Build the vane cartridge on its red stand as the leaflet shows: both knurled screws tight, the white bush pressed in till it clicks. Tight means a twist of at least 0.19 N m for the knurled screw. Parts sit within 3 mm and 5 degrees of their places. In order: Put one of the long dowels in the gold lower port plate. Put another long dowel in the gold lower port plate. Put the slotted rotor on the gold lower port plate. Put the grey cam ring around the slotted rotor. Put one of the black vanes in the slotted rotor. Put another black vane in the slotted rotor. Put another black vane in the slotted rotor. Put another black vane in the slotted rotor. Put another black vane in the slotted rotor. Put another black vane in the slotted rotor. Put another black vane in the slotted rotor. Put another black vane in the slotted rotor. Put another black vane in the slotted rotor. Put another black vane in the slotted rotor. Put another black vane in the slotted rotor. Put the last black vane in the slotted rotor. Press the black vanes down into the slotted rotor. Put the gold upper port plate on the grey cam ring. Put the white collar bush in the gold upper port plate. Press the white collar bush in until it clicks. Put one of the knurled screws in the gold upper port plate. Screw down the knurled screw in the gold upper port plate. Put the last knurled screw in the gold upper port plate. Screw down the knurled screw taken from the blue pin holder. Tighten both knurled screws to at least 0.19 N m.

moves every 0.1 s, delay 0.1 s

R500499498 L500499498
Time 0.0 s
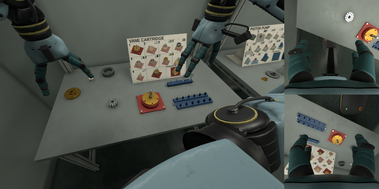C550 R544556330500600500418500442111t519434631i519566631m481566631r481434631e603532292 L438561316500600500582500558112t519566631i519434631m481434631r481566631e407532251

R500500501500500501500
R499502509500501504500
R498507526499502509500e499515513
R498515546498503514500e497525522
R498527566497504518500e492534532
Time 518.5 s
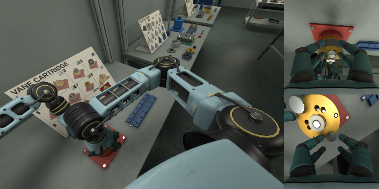C550 R464616280501600500596499527033t518475631i519525631m481524631r481476631e520565330 L439619298542588479544500590033t519524631i519476631m481475631r481525631e391566237

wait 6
R503500501500484500500 L501500495500483500500
R505500502500467500500 L502500491500466500500
R506500503500454500500 L501499487500452500500
R506500503500451500500 L501499487500451500500
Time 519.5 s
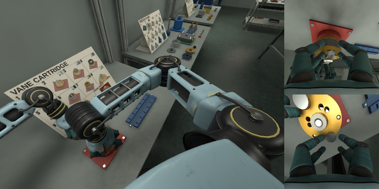C550 R464616280500600500591499541033t518476631i519525631m481525631r481476631e521565330 L439619297544588486530500596033t519524631i519476631m481475631r481525631e389566232

R506500504500450500500 L501498491500464499500
R506499506500450500500 L502499495500481499500
R505499507499450500500
R504500508499450500500 L501500500
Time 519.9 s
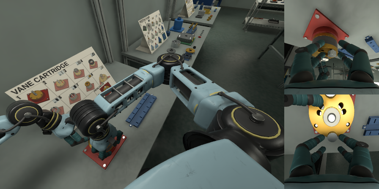C550 R466616282500600501548499588033t518476631i519525631m481525631r481476631e524563332 L440619295546588508484500599033t519524631i519476631m481475631r481525631e383566221

R503500508500450500500
R502500507500453500500
R501499505500467500500
R501499502500482500500
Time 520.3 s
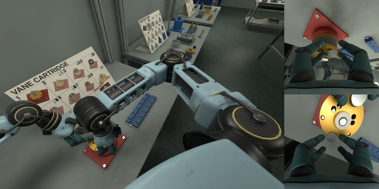C550 R467616285500600500493500600033t518476631i519525631m481525631r481476631e526561332 L440619294546588508484500599033t519524631i519476631m481475631r481525631e383566220

hold
hold
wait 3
Rt500504500i500495500m500496500r500505500 Lt500496500i500505500m500505500r500495500
R500500500
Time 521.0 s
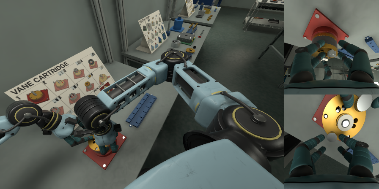C550 R467616285500600500483500599033t518476631i519525631m481525631r481476631e527561333 L440619294546588507484500599033t519524631i519476631m481475631r481525631e383566220

Rt500505500i500495500m500496500r500505500 Lt500496500i500505500
Rt500504500i500495500m500496500r500505500 Lt500496500i500505500m500505500r500495500
Rt500504500i500495500m500496500r500505500 Lt500496500i500505500m500504500r500495500
Rt500499500i500495500m500496500r500505500 Lt500496500i500505500m500504500r500500501
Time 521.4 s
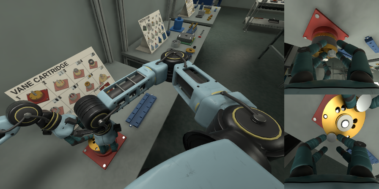C550 R467616285500600500483500599022t518481631i519519631m481520631r481482631e527561333 L440619294546588507484500599021t519519631i519482631m481481631r481520631e383566220

Rt500499500i500500499m500496500r500505500 Lt500496500i500505500m500499500r500501500
Ri500500499m500496500r500505500 Lt500496501i500505500m500499500
Rm500496500r500505500 Lt500496500i500505500
Rm500496500r500505500 Lt500495500i500505500
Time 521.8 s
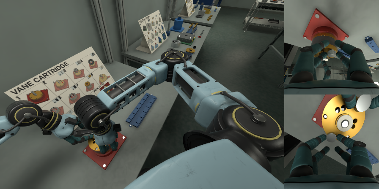C550 R467616285500600500483500599023t518480631i519519631m481515631r481487631e527561333 L440619294547588507484500599011t519514631i519487631m481480631r481521632e383566220

Rm500496500r500505500 Lt500494500i500505500
Rm500496500r500505500 Lt500495500i500505500
Rm500501500r500505500 Lt500495500i500505500
Rt500506498i500492497m500494497r500507496 Lt500497499i500504499m500505499r500494499
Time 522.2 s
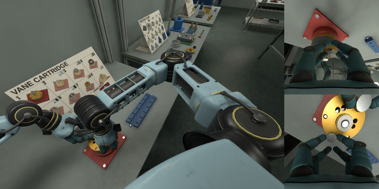C550 R467616285500600500483500599023t518480631i519520631m481511631r481493631e527561333 L440619294546588507484500599000t519508631i519493631m481480631r481521631e383566220

Rt500516494i500477490m500480489r500519488 Lt500489494i500516491m500519493r500481493
Rt500524489i500465481m500468480r500529478 Lt500497500i500503500m500505500r500497500
Rt500524488i500464479m500468478r500529477 Lt500492496i500514493m500513495r500487495
Rt500524488r500529478 Lt500483491i500526484m500526487r500473487
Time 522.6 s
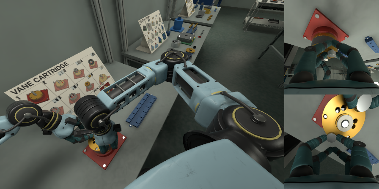C550 R467616285500600500483500599018t518483630i519517630m481508629r481498628e527561333 L440619294546588507484500599000t519506631i519494631m481482631r481519631e383566220

Lt500476484i500536472m500537477r500462477
hold
hold
Lr500464478
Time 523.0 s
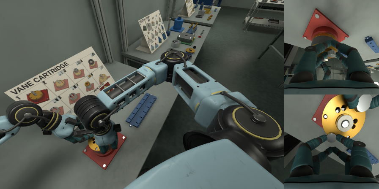C550 R467616285500600500483500599018t518483630i519517630m481507629r481498628e527561333 L440619294546588507484500599000t519504630i519495631m481483631r481517631e383566220

hold
R501499499500505500500 L500499500500503500500
R501499498500511500500 L500499502500510500500
R501499497500517500500 L500499503500517500500
R501499496500521501500 L500499504501521500500
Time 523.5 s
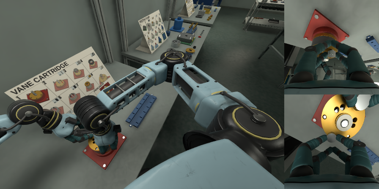C550 R467616285500600500490500599018t518483630i519517630m481507629r481498628e526561333 L440619295547588504490500599000t519504630i519495631m481483631r481517630e384566221

R501499496500522501500 L500498504501522500500
R501499496500522500500 L501498504501522501500r500465479
R501499496500518500500 L502498503500518501500
R501499497500512500500 L502498501500512500500
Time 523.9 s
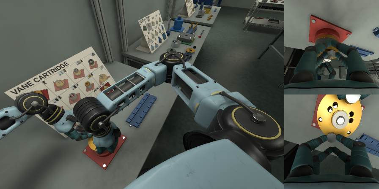C550 R467616284500600500514500599017t517483630i519517630m481507629r481498628e526562332 L439619296546588493514500599000t519504630i519495631m481483631r481516630e386566227

hold
hold
hold
Ri499464479
hold
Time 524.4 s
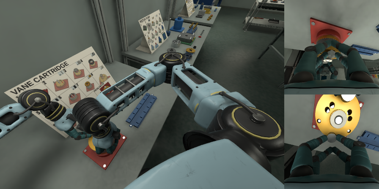C550 R467616283500600500521500598017t517483630i519517630m481507629r481498628e526562332 L439619296546588490521500598000t519504630i519495631m481483631r481516630e388566230

hold
R502499499t502522490i499464479
R503498499i499464479
Ri499464478
Ri499464478
Rt501523489i499464478
Ri499464478
Ri499464478
Ri498464478 L504499499500501500500
R501499498500506501500i498464478 L504499500500507500500
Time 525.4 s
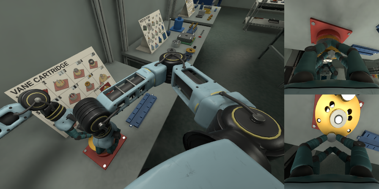C550 R468616283500600500521500598017t518483630i519517630m481507629r481498628e526562332 L439619296546588490521500598000t519504630i519495631m481483631r481516630e388566230

R501499497500511501500i498464478 L505499501501514500500
R501498497500511501500i498464478 L506498502501519500500
R502498498500507500500i498464478 L506498501500520500500
Ri498464478 L506498500500515500500
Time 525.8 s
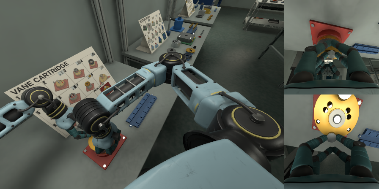C550 R467616283500600500529500596017t518483630i519517630m481507629r481498628e526562332 L439619297544588485532500595000t519504630i519495631m481483631r481516630e390566233

Ri498464478
Ri498464478
Ri498464478
Ri498464478
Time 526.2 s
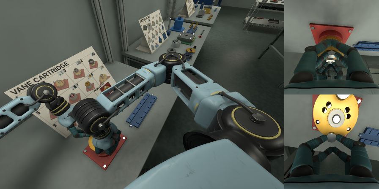C550 R468616282500600500530500595017t518483630i519517630m481507629r481498628e526562331 L440619297542588479544500590000t519504630i519495631m481484631r481515630e392566236

Ri498464478
Ri498464478
Ri498464478
Ri498464478
Ri498464478
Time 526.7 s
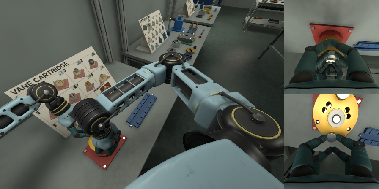C550 R468616282500600500531500595017t518483630i519517630m481507629r481498628e526562331 L440619297542588480544500590000t519504630i519495631m481484631r481516630e392566236

Rt501522490i498464478
Ri498464478
Ri498464478
Ri498464478
Ri498464478
Ri498464478 L502499498500500500500
Ri498464478
Ri498464478
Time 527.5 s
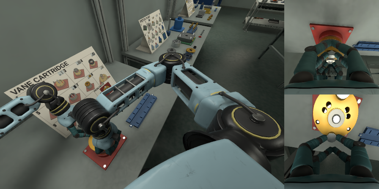C550 R468616282500600500531500595017t518483630i519517630m481507629r481498628e526562331 L440619297542588480544500590000t519504630i519495631m481484630r481515630e392566236

Ri498464478 Lm500534479
Ri498464478 L502499499
Ri498464478
Ri498464478
Ri498464478
Ri498464478
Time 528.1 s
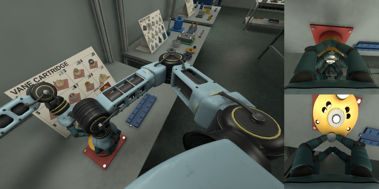C550 R467616283500600500531500595017t518483630i519517630m481507629r481498628e526562332 L439619298542588479544500590000t519504630i519495631m481485630r481515630e392566236

Ri498464478 L501499499
Ri498464478
Ri498464478
Ri498464478
Ri498464478 L502499499t500480487i500533475m500531481r500468482
Ri498464478 Lt500492494i500518487m500519490r500480491
Ri498464478 Lt500511500i500494498m500500499r500499499
Ri498464478 Lt500519501i500481500m500490501r500509501
Ri498464477 Lt500518502m500490501r500510501
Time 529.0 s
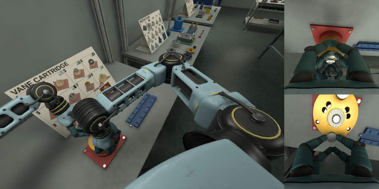C550 R467616283500600500531500595017t518483630i519517630m481507629r481498628e526562332 L439619298542588479544500590000t519507629i519495629m481485630r481516630e392566236

Ri498464477 Li500484502m500490501r500510501
Ri498464477 Lm500495501r500505501
Ri498464477 Lm500499500r500501500
Ri497464477 Li500499500r500499500
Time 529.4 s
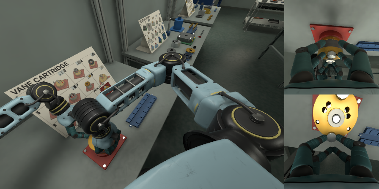C550 R467616283500600500531500595017t518483630i519517630m481507629r481498628e525562332 L439619298542588479544500590031t519524631i519477631m481475631r481525631e392566236

Ri497464477 Lm500501500
Ri497464477
Ri497464477
Ri497464477
Ri497464477
Ri497464477
Ri497464477
Ri497464477
Ri497464477
Ri497464477
Ri497464477
Ri497464477
Ri497464477
Ri497464477
Ri497464477 L502499499
Ri497464477 L502499499500501500500
Ri497464477
Ri497464477
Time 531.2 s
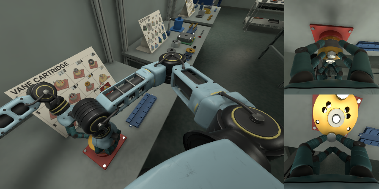C550 R467616283500600500531500595017t518483630i519517630m481507629r481498628e525562332 L439619298542588479544500590033t519525631i519476631m481475631r481525631e392566236

Ri497464477
Ri497464477
Ri497464477 L501499499500499500500
Ri497464477 L503499495500486500500
Ri497464477 L505499490500469500500
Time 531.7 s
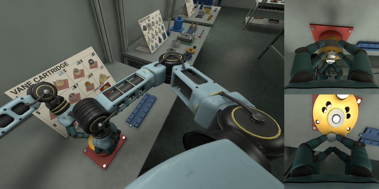C550 R467616283500600500531500595017t518483630i519517630m481507629r481498628e525562332 L439619298542588479544500590033t519525631i519476631m481475631r481525631e392566237

Ri497464477 L505499487501455500500
R502498498i497464477 L503498487500450500500
Ri497464477 L502498490500461500500
Ri497464477 L502498494500477499500
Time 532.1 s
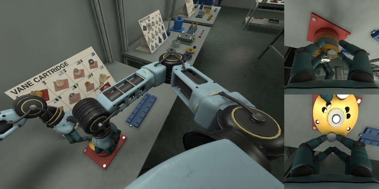C550 R467616283500600500531500595017t518483630i519517630m481507629r481498628e526562332 L440619295546589499503500600033t519525631i519476631m481475631r481524631e386567225

Ri497463477
Ri497464477
Ri497464477
Ri497464477
Ri497464477
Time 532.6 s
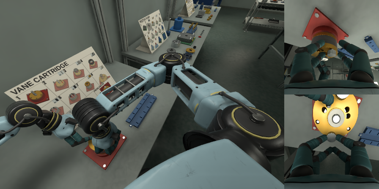C550 R467616283500600500531500595017t518483630i519517630m481507629r481498628e525562332 L440618294546588508483500599033t519525631i519476631m481475631r481524631e383566220

Ri497464477
Ri497464477
Ri497464477
Ri497464477
Ri497463477
Ri497463477 Lt500495500i500505500m500505500r500496500
Ri497463477 L502500499
Ri497463477 Lt500495500i500505500m500505500r500496500
Ri497463477 Lt500495500i500505500m500505500r500496500
Ri497463477 Lt500495500i500505500m500505500r500496500
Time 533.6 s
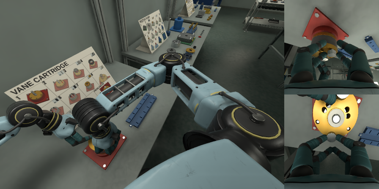C550 R467616283500600500531500595017t518483630i519517630m481507629r481498628e525562332 L440619294546588508483500599023t519520631i519480631m481480631r481521631e383566220

Ri497463476 Lt500495500i500505500m500505500r500496500
Ri497463476 Lt500495500i500505500m500499500r500501500
Ri497463476 Lt500495500i500505500m500499500r500501500
Ri497463477 L501499499500500501500t500495500i500505500
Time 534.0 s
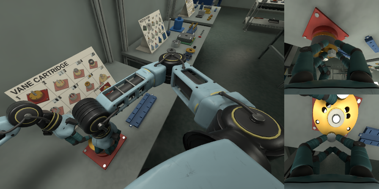C550 R467616283500600500531500595017t518483630i519517630m481507629r481498628e525562332 L440619294546588508483500599012t519513631i519486631m481481632r481520631e383566220

Ri497463477 Lt500495500i500505500
Ri497463476 Lt500495500i500505500
Ri497463476 Lt500495500i500505500
Ri497463476 Lt500496500i500505500
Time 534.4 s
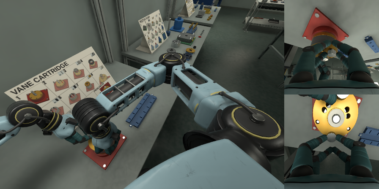C550 R467616283500600500531500595017t518483630i519517630m481507629r481498628e525562332 L440618294546588508483500599000t519507631i519491631m481480632r481521631e383566220

Ri497463476 Lt500494497i500508496m500511496r500490497
Ri497463476 Lt500498500i500504500m500505500r500496500
Ri497463476 Lt500497499i500505498m500505499r500496499
Ri497463476 Lt500485492i500523487m500523490r500477490
Ri497463476 Lt500474482i500538470m500539475r500461476
Ri497463476 Lt500469476i500543460m500545465r500455467
Ri497463476 Lm500544466
Ri497463476 Lt500471479i500542461
Ri497463476 Lt500472479
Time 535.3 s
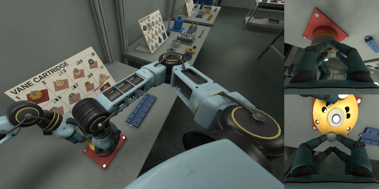C550 R467616283500600500531500595017t518483630i519517630m481507629r481498628e525562332 L441619294546589508483500599000t519503630i519494631m481484631r481517630e383566220

Ri497463476
Ri497463476
R502498498500502500500i497463476 L500499500500503500500
R502498497500507500500i497463476 L500499501500509500500
R501498497500512500500t501522491i497463476 L500499502500515500500
R501498496500514501500i497463476 L501499503500518500500
R501498497500513501500i497463476 L501499503500520500500
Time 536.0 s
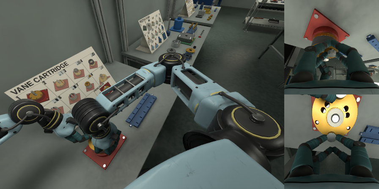C550 R467616283500600500536500593017t518483630i519517630m481507629r481498628e525563332 L440619295546589504491500600000t519503630i519494631m481484631r481517630e384567222

R501498497500509501500t501522490i497463476 L501499503500520500500
Ri497463476 L501499503500518500500r500457469
Ri497463476 L502499502500512500500
Ri497463476
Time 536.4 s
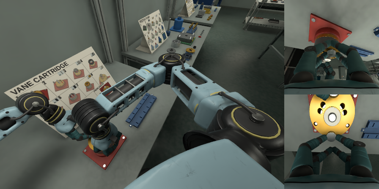C550 R467616282500600500546500589017t518483630i519517630m481507629r481498628e525563332 L440619296546588494513500599000t519503630i519494631m481483631r481516630e387567228

Ri497464476 L500499500
Ri497464476
Ri497464476 L499499499501500500500
Ri497464477
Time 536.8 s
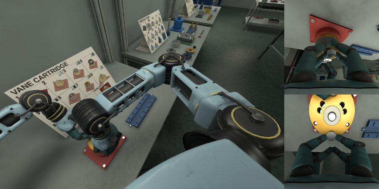C550 R467616282500600500547500588017t519483630i519516630m481507629r481498628e525563332 L440619296546588491519501598000t519503630i519494631m481484631r481516630e387567230

Ri497464477
Ri497464477
R500499499501501500500i497464477 L499499500500500500500
R499499499501504500500i497464477 L499499500500504500500
R499499498500509500500i497464477 L500499502500510500500
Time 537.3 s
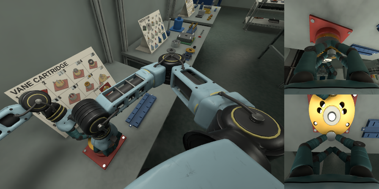C550 R467616282500600500548500588017t519483630i519516630m481507629r481498628e524563332 L440619296546588491519500598000t519503630i519494631m481484631r481516630e387567229

R498499498500513500500i497464477 L500499503500515500500
R498498498500515500500i497464477 L500499503500517500500r500458469
R498499498500512500500i497464477 L499499502500513500500
Ri497465477
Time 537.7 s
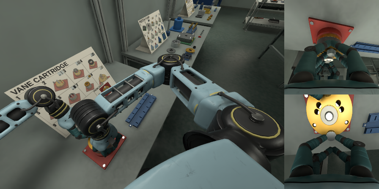C550 R466616282500600500559500581017t518483630i519516630m481507629r481498628e523563332 L441619297544588484534500594000t519503630i519494631m481483631r481515630e389567234

Ri497465477 L498499501501503500500
Ri497465477
Ri497465477
Ri497465477
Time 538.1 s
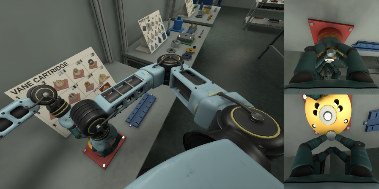C550 R466616282500600500562500579016t518483630i519516630m481507629r481498628e523564332 L441619297543588482538500592000t519503630i519494631m481483631r481515630e390567235

Ri497465477
R498499500501502500500i497465477 L497499501500503500500
R497499501501508500500i497465477 L496499502500508500500
R496499501501513500500i497465477 L496499504500513500500
R495499500500517501500t501523489i497465477 L496499505500516500500
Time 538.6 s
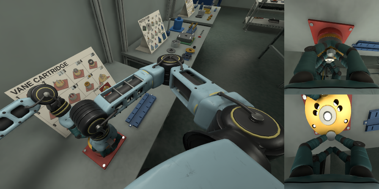C550 R466616282500600500564500577016t518483630i519516630m481507629r481498628e523564332 L441619297543588481541500591000t519503630i519494631m481483631r481515630e390567236

R495499500500516501500i497465478 L496499505500516500500
R495499501500512500500i497465478
R496499502501507500500i497465478 Lr500460470
Ri497465478 L493499503501502500500
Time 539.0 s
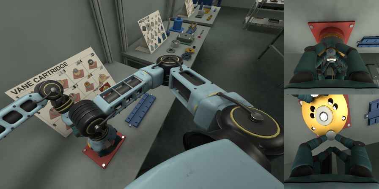C550 R465616281500600499575500566016t518483630i519515630m481507629r481498628e521565332 L441619298539588473556501583000t519503630i519494631m481484631r481514629e393567241

Ri497466478
Ri497466478
R498501501500500500500i497466478 L498501501
Ri497466478
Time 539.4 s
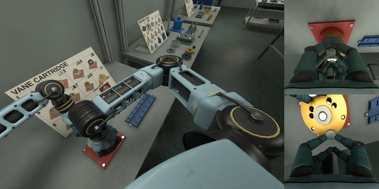C550 R465616281500600500577500564015t518483630i519515629m481507629r481498628e521565332 L441619298538589473557500582000t519503630i519494631m481484631r481514629e393567242

Ri497466478 L497501501
R497500502i497466478
R499500500500500500500i497466478 L499500500
Ri497466478 Lm500543467
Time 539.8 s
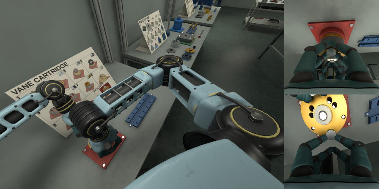C550 R466616281500600500576500564015t518483630i519514629m481507629r481498628e522565332 L441619298538588473557500582000t519503630i519494631m481485631r481513629e393567241

Ri497466478
Ri497466478
Ri497466478
R500500499i497467478 L500500499
Ri497467478
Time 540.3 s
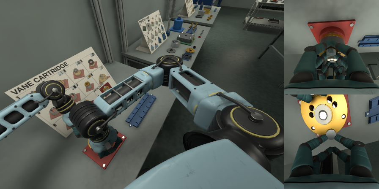C550 R466616280500600499576500564014t519484630i519514629m481507629r481498628e522565332 L442619297538588473557500582000t519503630i519494631m481485630r481513629e394567241

Ri497467479
Ri497467479
Rt500520491i498468480m500471480r500528479
Rt500510496i498483492m500485492r500514491 Lt500476483i500538468m500537473r500466476
Rt500499500i500501500m500501500r500499500 Lt500494494i500517487m500519489r500483491
Rt500498500i500502500m500502500r500498500 Lt500515501i500490499m500497500r500505501
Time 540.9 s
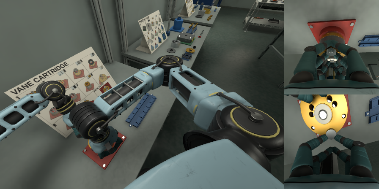C550 R466616280500600499577500564014t519484630i519514629m481508629r481498629e522565331 L442619297538588473557500582000t519503630i519494631m481486630r481512629e394567240

Rt500496500i500504500m500504500r500496500 Lt500520501i500481500m500489501r500512502
R500500500t500492501i500508501m500512501r500485501 Lt500518502i500481502m500488501r500513502
Rt500490500i500510501m500512501r500483501 Lm500489501r500511502
Rt500495501m500511502r500484502 Lm500496501r500504501
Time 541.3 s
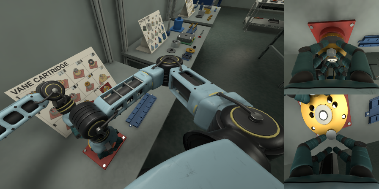C550 R466616280500600500576500564023t519479630i519519630m481512629r481492629e523565331 L442619297538588473557500582023t519521631i519481630m481479631r481521631e394567240

Rt500500501i500502501m500507501 L501499499
Rr500495501 Lm500502500r500499500
Rt500502500
hold
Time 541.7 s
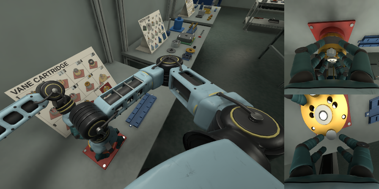C550 R467616280500600500576500564035t519474631i519526631m481523631r481478631e523565331 L442619297538588474557500582033t519524631i519476631m481474632r481525631e394567240

Rr500499500
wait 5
R500500499
R499501500501501500500 L500500499
hold
hold
hold
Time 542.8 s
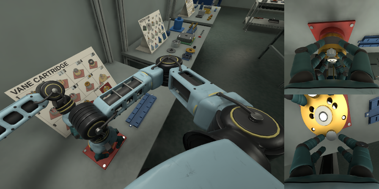C550 R466617280500600500577500564032t519476631i519524631m481524631r481476631e523565331 L442619297538588474557500582033t519524631i519476631m481475631r481525631e394567240

R501499503500481500500 L496499499500486500500
R501498507500462500500 L492498498500471500500
R502498510500446500500 L491498495500460500500
R502498509500442500500 L493498492500457500500
